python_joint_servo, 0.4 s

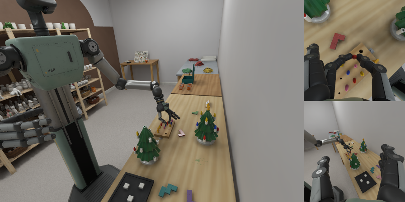R joints 21 63 -7 94 -63 50 132, 533 -280 492, 22 97 -11, 97 -23 -3, 126, tips 0 -75 145, 23 74 147, 0 74 147, -23 74 147. L joints 9 26 15 75 -66 -38 109, 573 382 96, 47 -29 -84, -52 -85 0, 8, tips 0 13 145, 23 -90 139, 0 -12 146, -23 -90 140. Torso joints 924. Base. Camera 1010 -387 688, -53 73 -42, 83 55 -9
right.servo_j([0.371, 1.108, -0.121, 1.638, -1.104, 0.873, 2.310])
right.gripper.move(0.126)
right.move_thumb(0.000, -0.075, 0.145)
right.move_index(0.023, 0.074, 0.147)
right.move_middle(0.000, 0.074, 0.147)
right.move_ring(-0.023, 0.074, 0.147)
left.servo_j([0.154, 0.455, 0.258, 1.318, -1.145, -0.665, 1.909])
left.gripper.move(0.008)
left.move_thumb(0.000, 0.013, 0.145)
left.move_index(0.023, -0.090, 0.139)
left.move_middle(0.000, -0.012, 0.146)
left.move_ring(-0.023, -0.090, 0.140)
torso.move(0.924)
base.move(0.000, 0.000, 0.000)

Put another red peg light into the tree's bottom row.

right.servo_j([0.368, 1.108, -0.120, 1.638, -1.103, 0.873, 2.309])
left.servo_j([0.272, 0.480, 0.122, 1.245, -1.303, -0.598, 1.831])
left.gripper.move(0.000)
left.move_thumb(0.000, 0.005, 0.141)
left.move_index(0.023, -0.087, 0.140)
left.move_middle(0.000, 0.001, 0.141)
left.move_ring(-0.023, -0.088, 0.140)
torso.move(0.925)
